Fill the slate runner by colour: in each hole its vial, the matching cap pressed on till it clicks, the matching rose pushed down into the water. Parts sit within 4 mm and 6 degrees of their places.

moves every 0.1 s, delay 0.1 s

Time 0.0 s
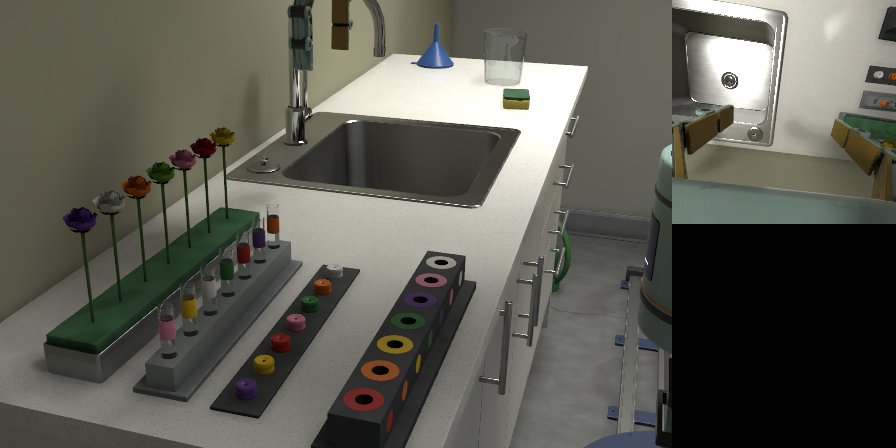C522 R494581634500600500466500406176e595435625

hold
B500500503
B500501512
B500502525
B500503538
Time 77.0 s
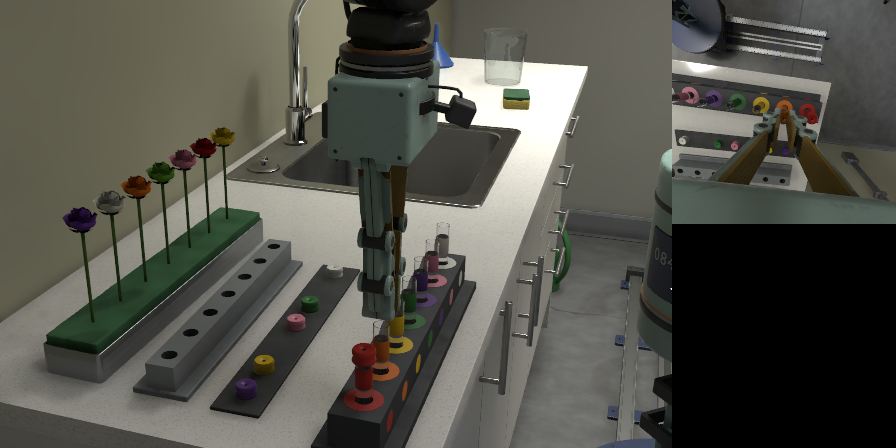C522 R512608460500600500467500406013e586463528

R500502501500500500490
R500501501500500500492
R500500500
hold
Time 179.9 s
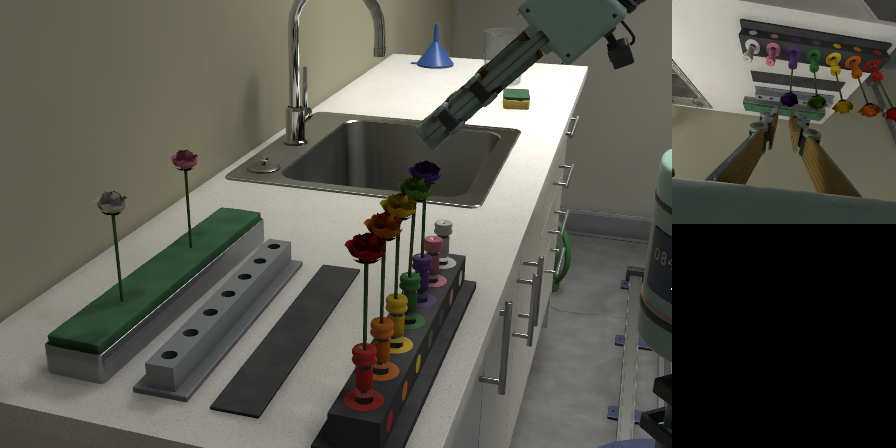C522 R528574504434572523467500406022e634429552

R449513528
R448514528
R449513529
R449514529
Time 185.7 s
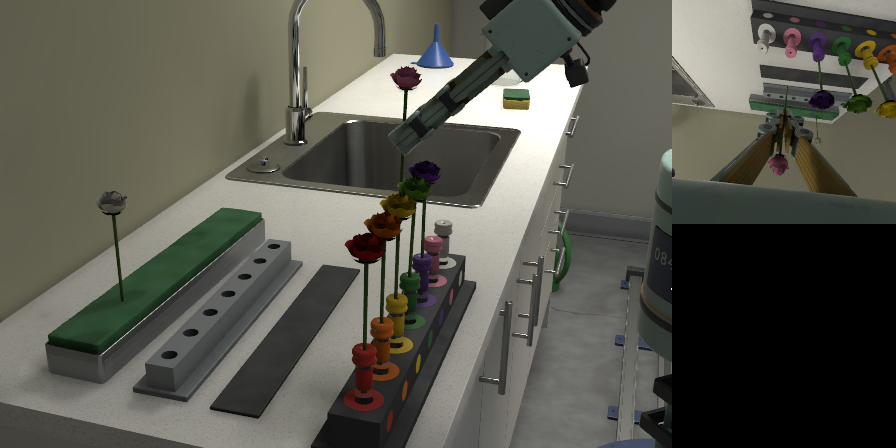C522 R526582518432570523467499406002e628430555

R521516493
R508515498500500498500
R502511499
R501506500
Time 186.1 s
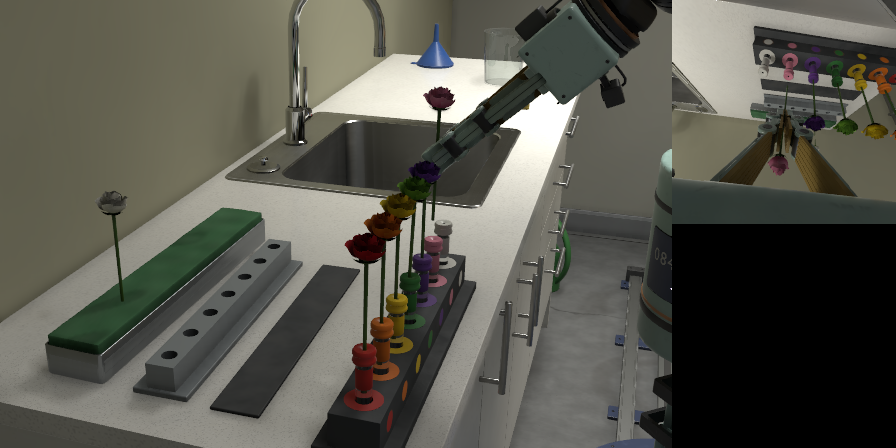C522 R534588515433570524467500406002e630431550

R500503500
R500502500
hold
hold
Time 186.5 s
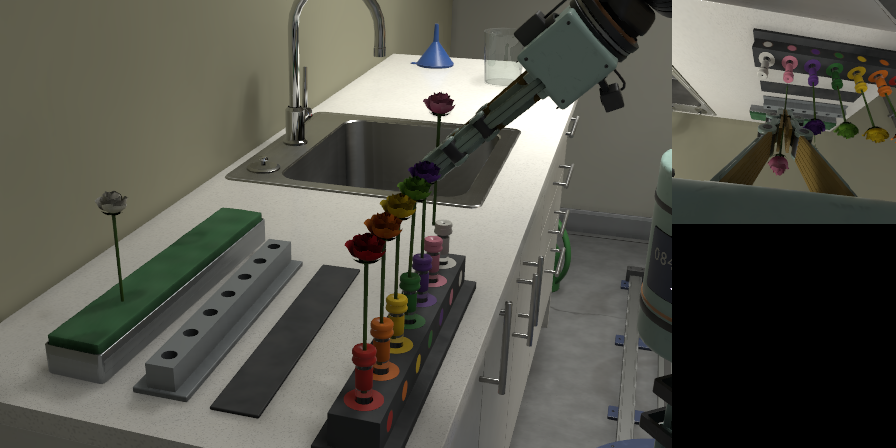C522 R534589515433571523467500406002e630431549

hold
R500502500
R500504500
R499509500
R500513501
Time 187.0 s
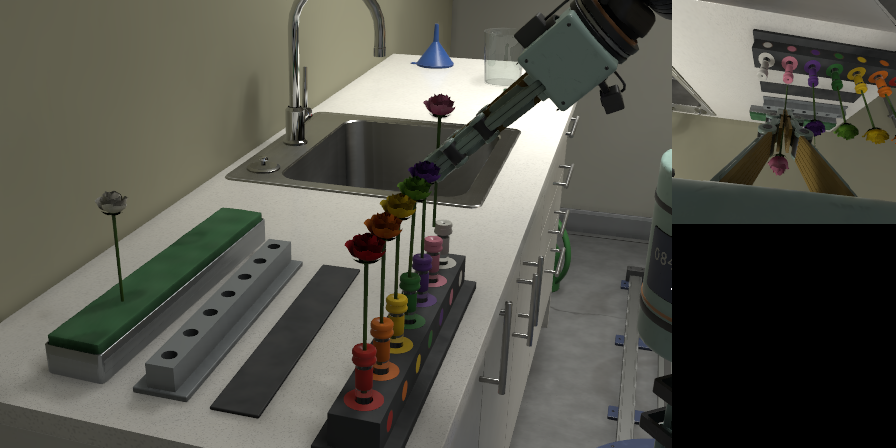C522 R534590515433571523467500406002e629432549

R500516500
R500518500
R500523500
R500528500
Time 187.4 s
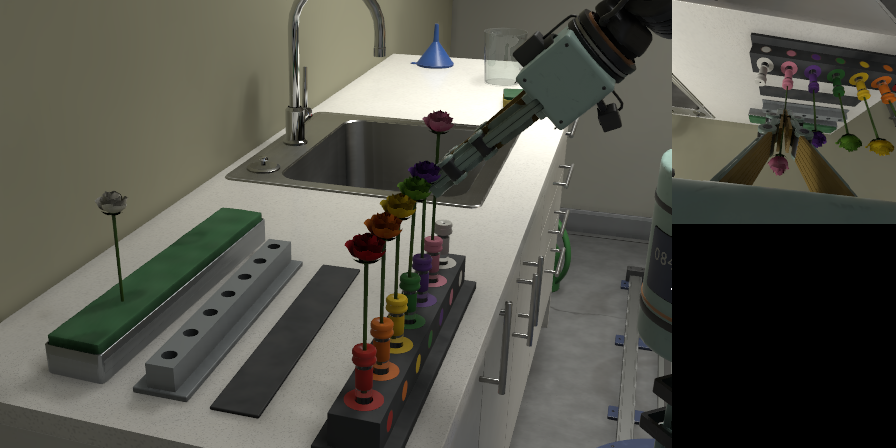C522 R534595515433571523467500406002e626434544

R500526500
R500520500
R501511500
R500506500500500500516
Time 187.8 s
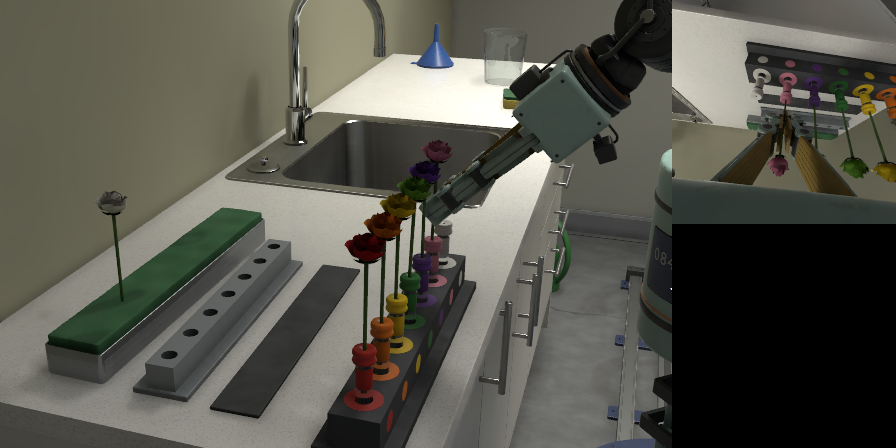C522 R534605515433571523467500406002e621439537

hold
hold
hold
hold
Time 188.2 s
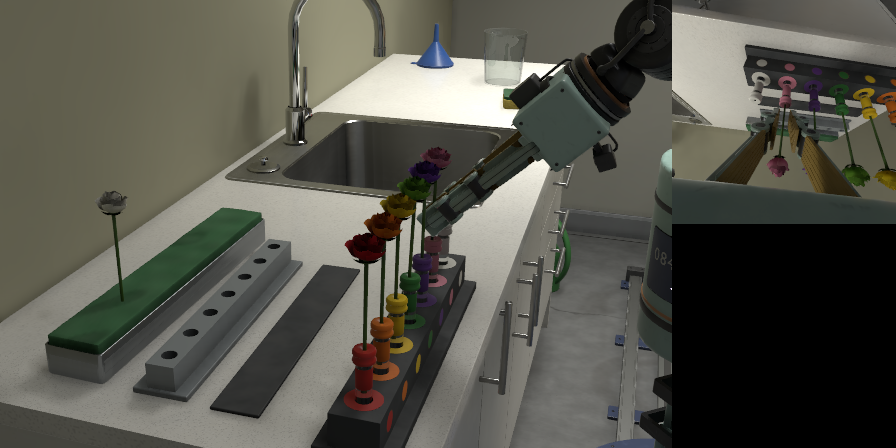C522 R534607515433571523467500406022e620440536

hold
hold
R501498500
R508492498
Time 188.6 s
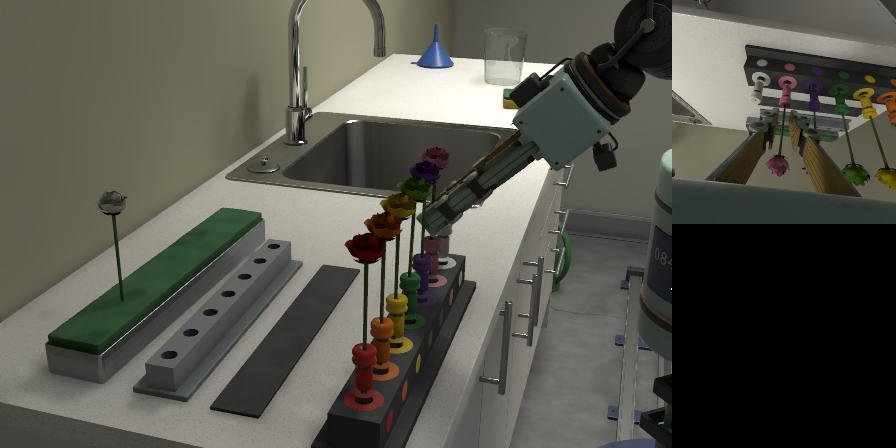C522 R534607515433571523467500406022e620440536

R516483495
R525471491
R529462490
R527453491
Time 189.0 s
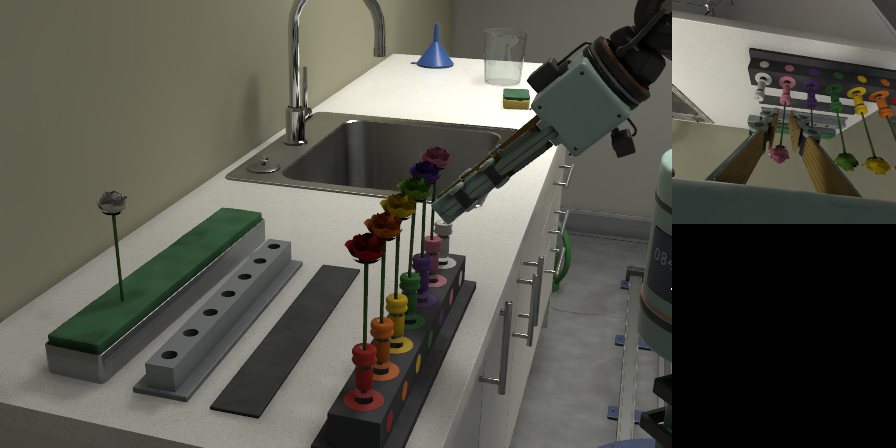C522 R540600513433571523467500406022e627436540

R517449493
R500451495
R482457495
R463474493
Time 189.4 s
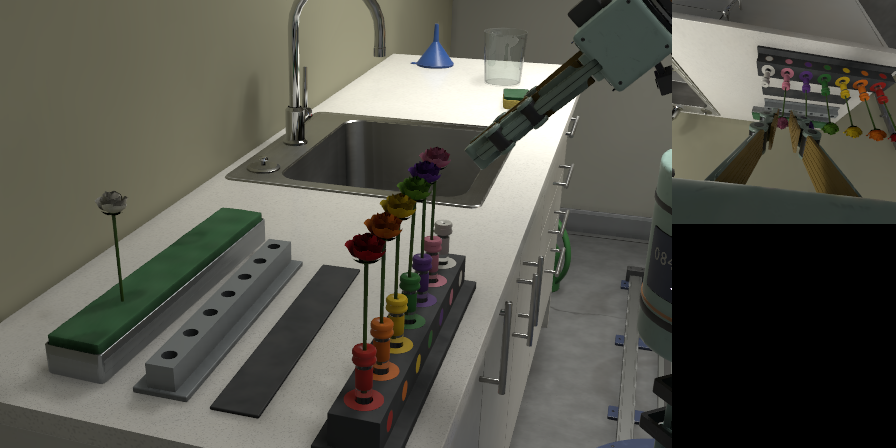C522 R547580510433571523467499405022e640427553

R450491491
R443506489
R443512490
R443514490500500502500
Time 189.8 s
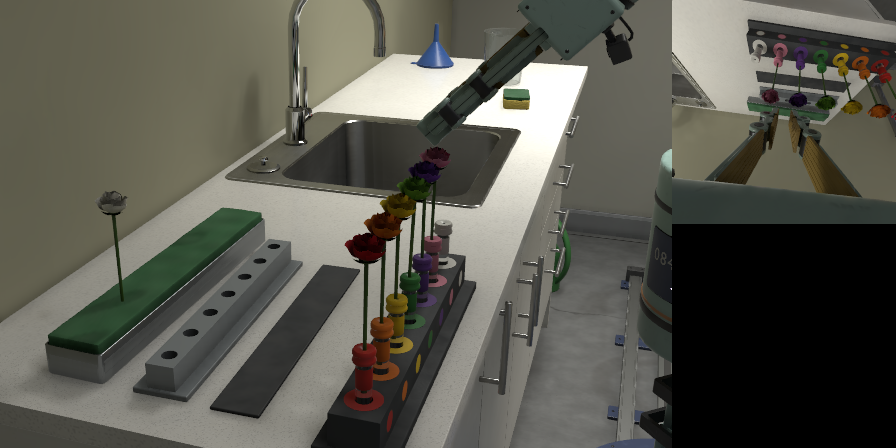C522 R529574507435572524466501406022e633429553

R442515490
R443514490
R443514489
R443514489
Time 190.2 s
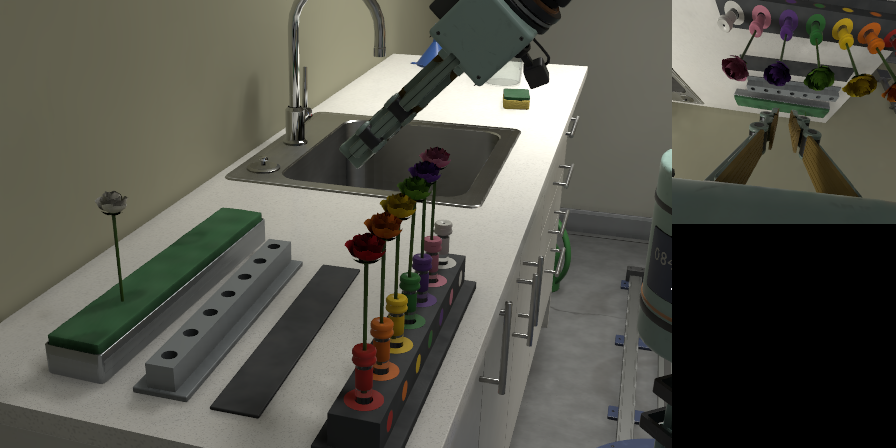C522 R506580503435572525465502406022e617437545

R442515490
R443515490499499503500
R443515490
R443517492
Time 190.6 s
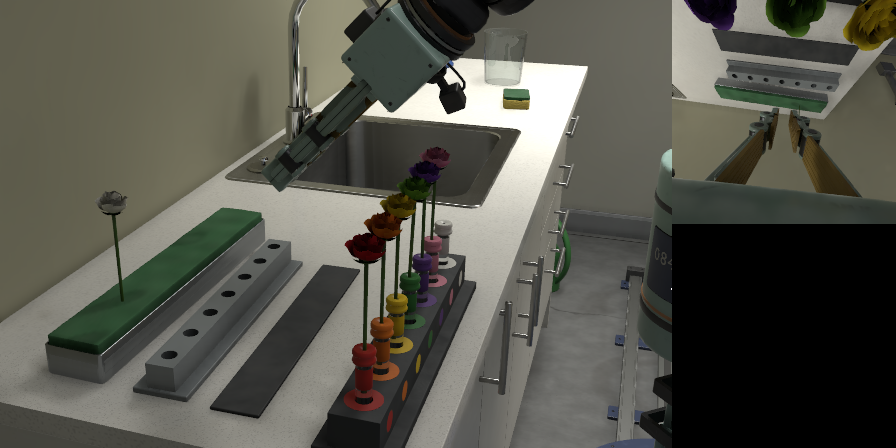C522 R483586499435572525465502406022e602447539

R443519494499499502500
R444523497
R447527499
R451529504
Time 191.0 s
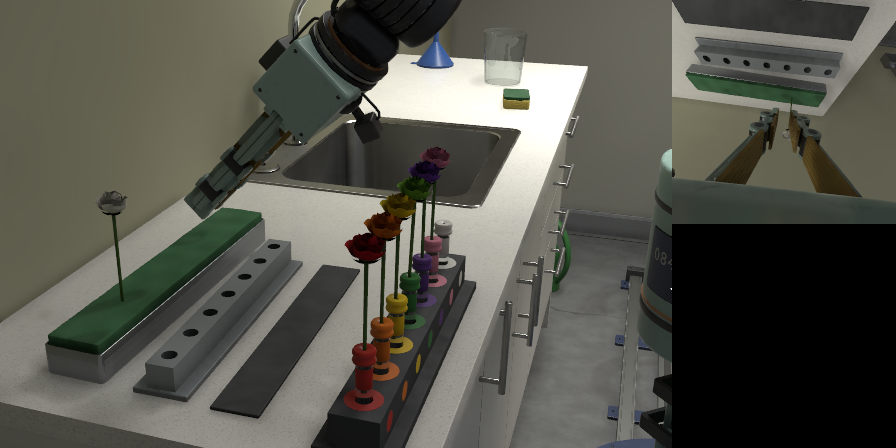C522 R460594496436572526464501407022e586460534

R458529506
R469523506
R480517505
R490509504
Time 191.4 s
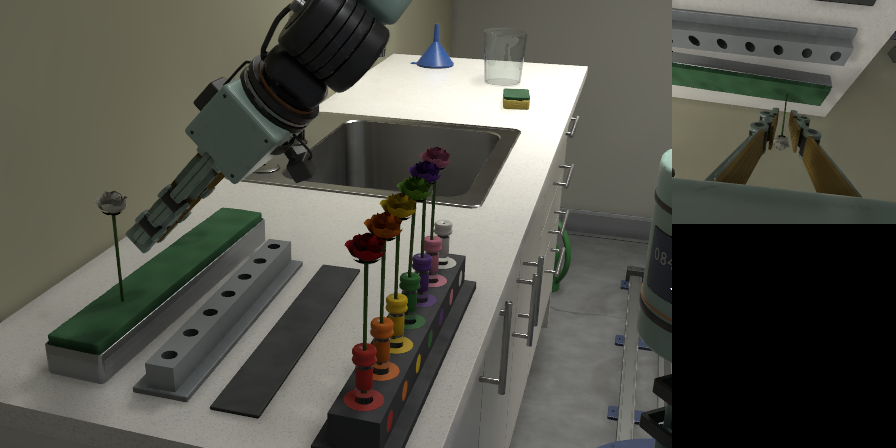C522 R444605498435572526464501407022e573472532

R494506503
R497503501
R498501500
hold
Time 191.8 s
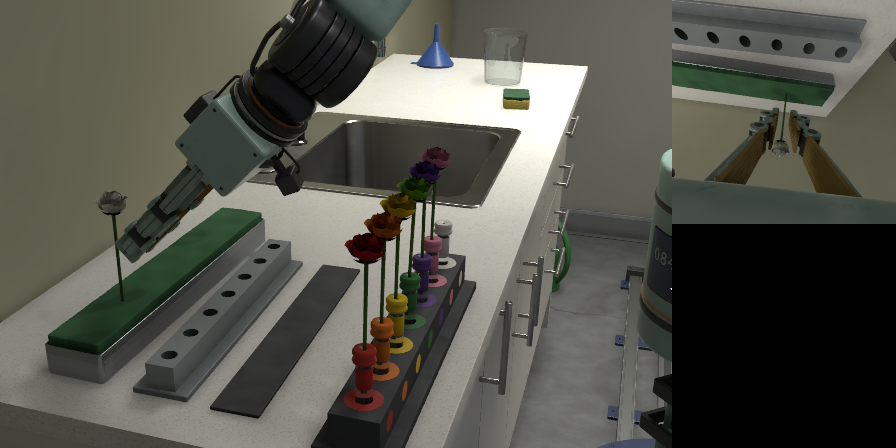C522 R441608499434571525465500406022e570474532

hold
hold
R493508503
R486515506
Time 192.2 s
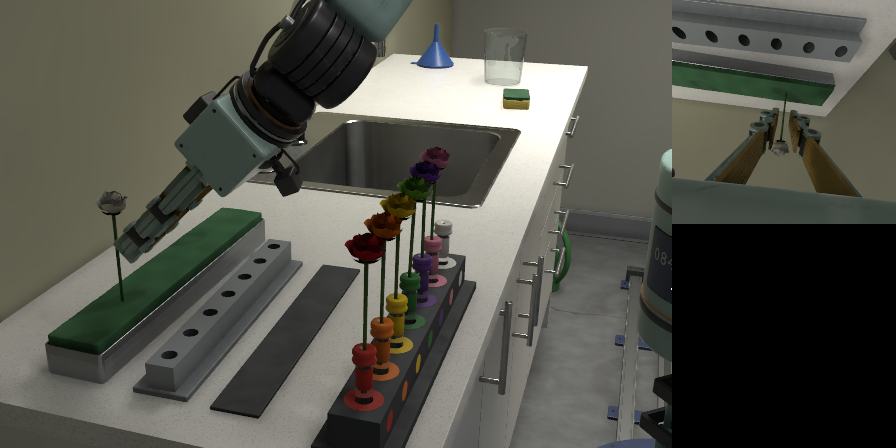C522 R440608499434571524465500406022e570474532

R484519506
R488514504
R493508503
R495504502
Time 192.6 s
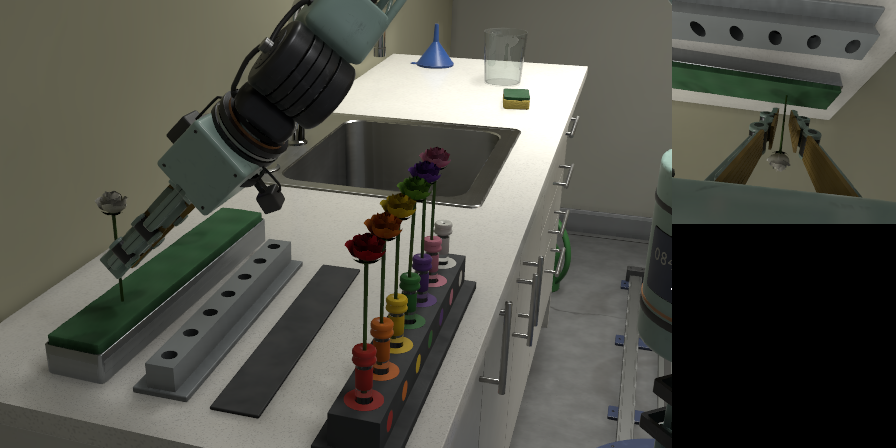C522 R435615501434571525465500406022e565479532

hold
hold
R500501500
hold
R500500500500500500478
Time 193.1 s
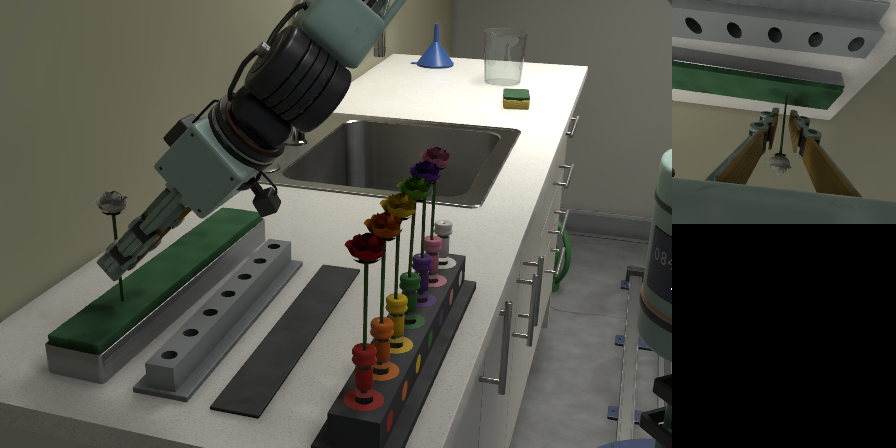C522 R434615501434571524465500406022e565480532

R500500500
hold
hold
hold
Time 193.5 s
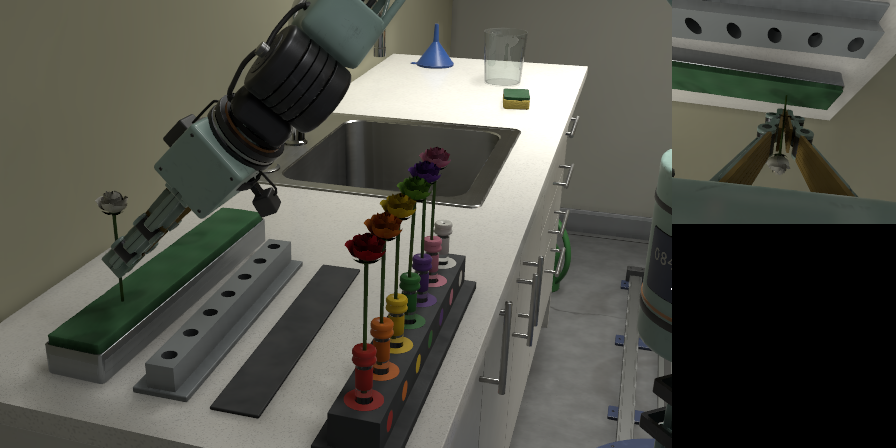C522 R434616501434571524465500406003e564480532

hold
R500498500
R500488500
R500476501500500500500
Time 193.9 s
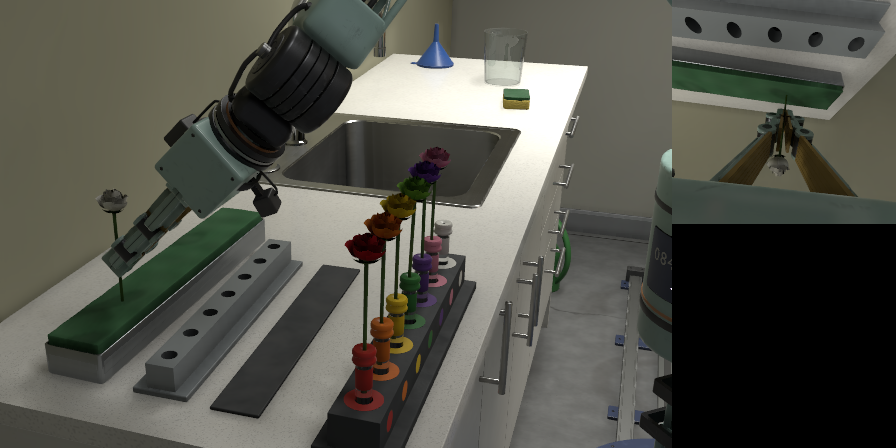C522 R434615501434571524465500406003e565480532

R503459501
R509447502
R525446506
R538460510
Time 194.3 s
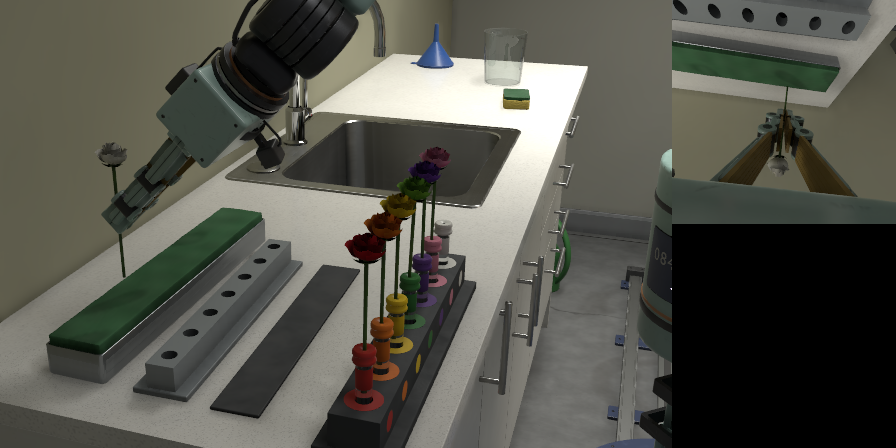C522 R436598502433571524466499406002e570472536

R547476514
R552484515
R555486516
R556484516
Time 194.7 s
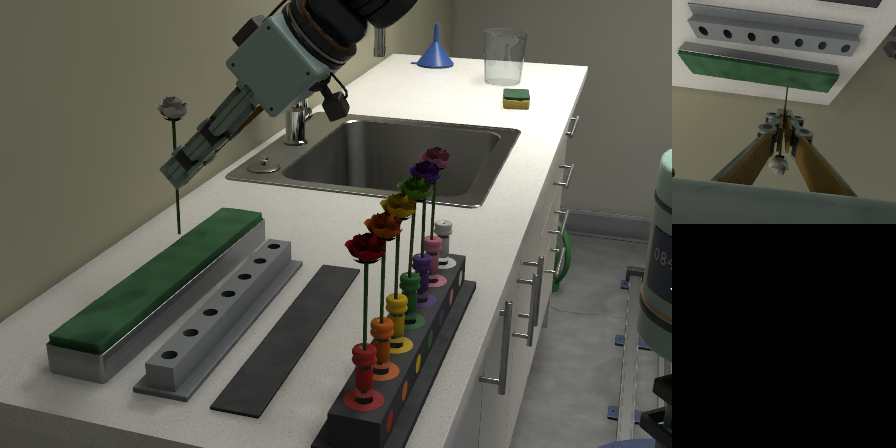C522 R456587507432570523467498406002e585456542

R555485516
R555485516
R555485516501501498500
R555485516
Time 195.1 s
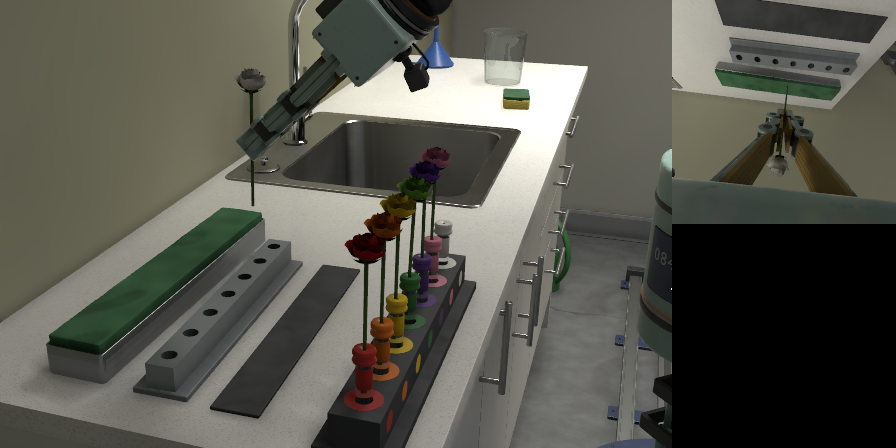C522 R479580513432570523467498406002e601443549

R556485515
R556485515
R555485515
R555486516
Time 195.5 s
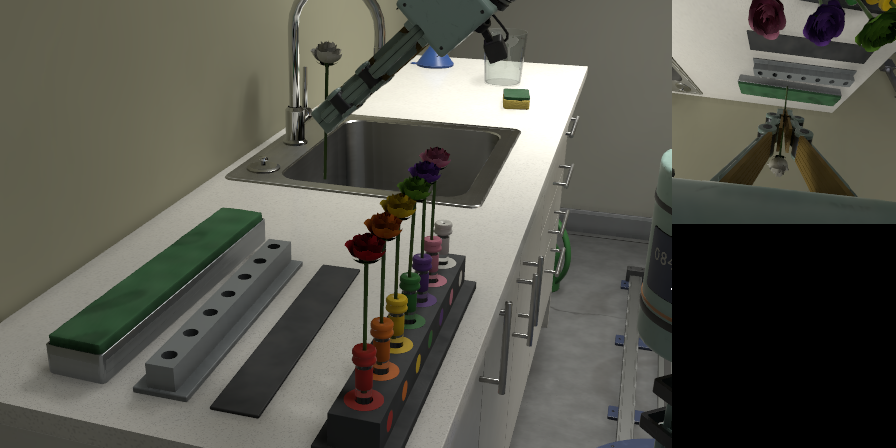C522 R502573519432569522468498405002e618432557

R555487517
R556491516501501498500
R554504515
R550518514
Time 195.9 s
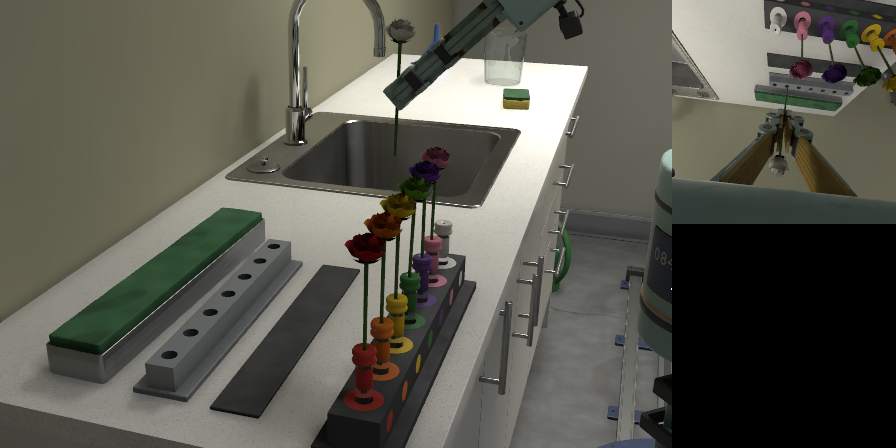C522 R525568526431569522468498405002e635424566

R537534510
R523543506
R510540502
R505528501
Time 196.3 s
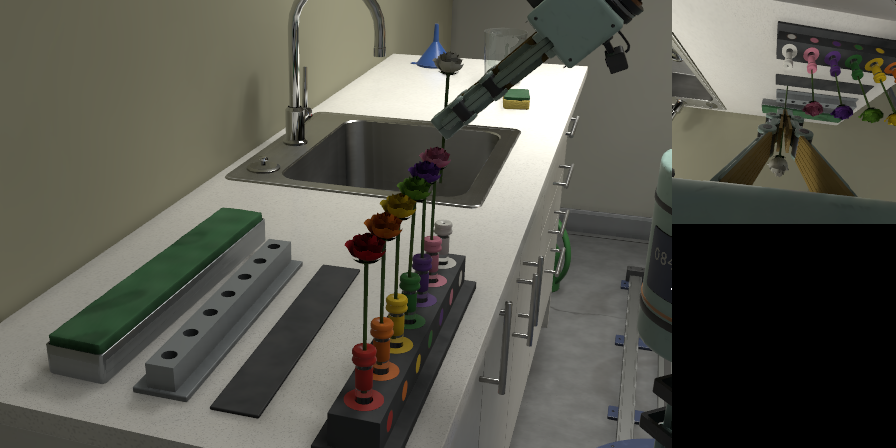C522 R538582529432569523467499406002e638424564

R503515501
R501509501
R500505500
hold
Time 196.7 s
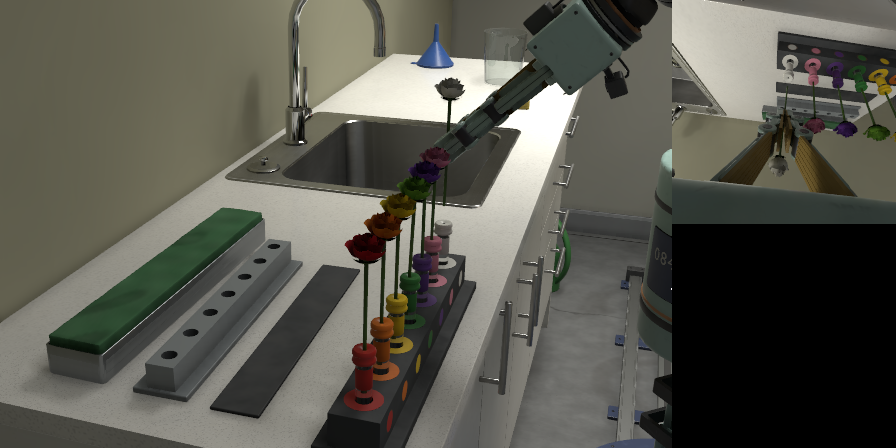C522 R539588530433570524467500406002e633427558

R500501500
hold
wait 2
R500502500
R500504500
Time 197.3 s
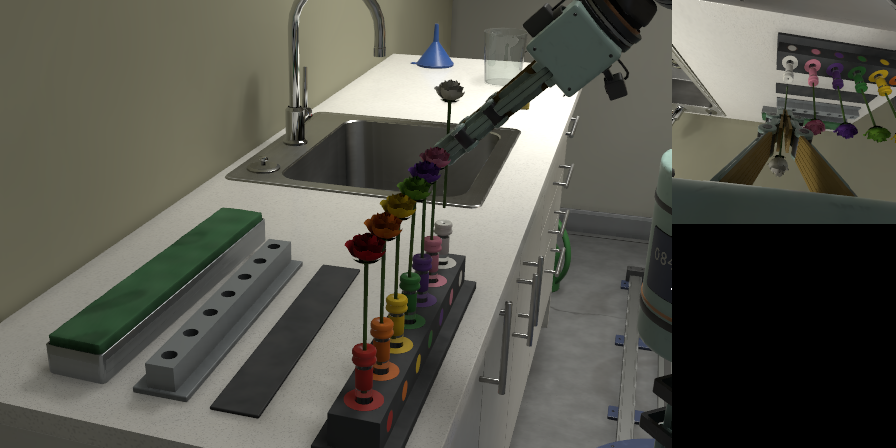C522 R539589530433571523467500406002e633427557

R499509500
R500513500
R500516500
R500517500
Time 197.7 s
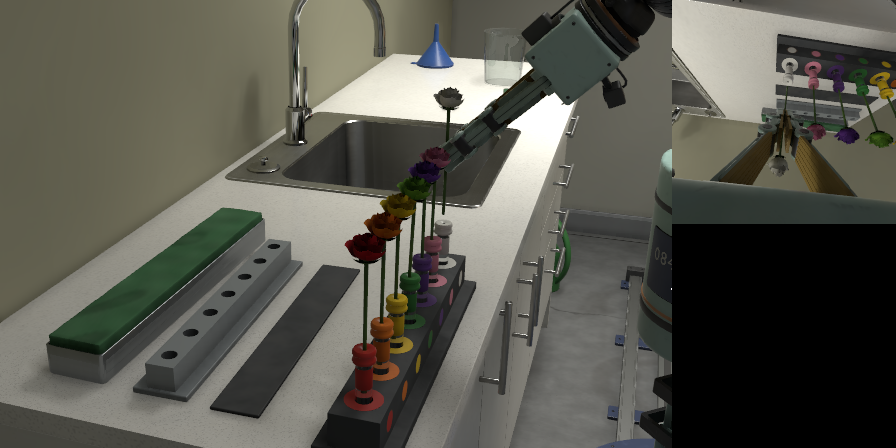C522 R539592530433571524467500406002e631429555

R500523500
R500529500
R501529500
R500522500
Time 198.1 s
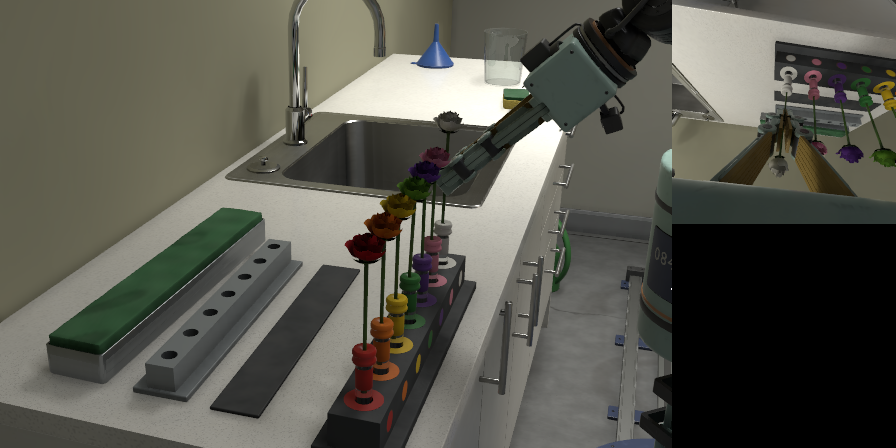C522 R539601529433570524466500406002e625433547

R500513500
R500506500500499499516
R501502500
hold
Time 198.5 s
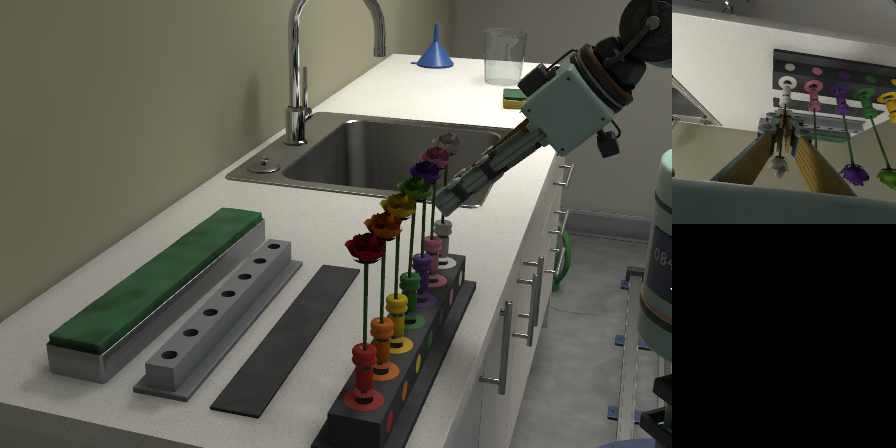C522 R539607529433571524467500406002e621437542

hold
hold
hold
hold
